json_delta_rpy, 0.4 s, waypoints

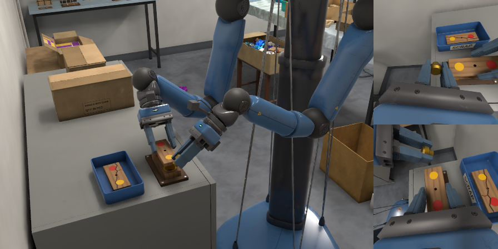R 498 -281 972, 50 52 -69, 72 -69 0, 49. L 567 -197 987, 61 -52 -60, -76 -60 -25, 27. Base. Camera 1356 215 1574, -79 -38 -47, -42 91 -4

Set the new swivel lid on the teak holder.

{"right": {"position": {"x": -0.1, "y": -0.3, "z": -7.9}, "grip": 0.41}, "left": {"position": {"x": -0.2, "y": 0.1, "z": 0.4}, "grip": 0.16}, "base": {"forward": 0.0, "left": 0.1, "turn_left": 0.0}}
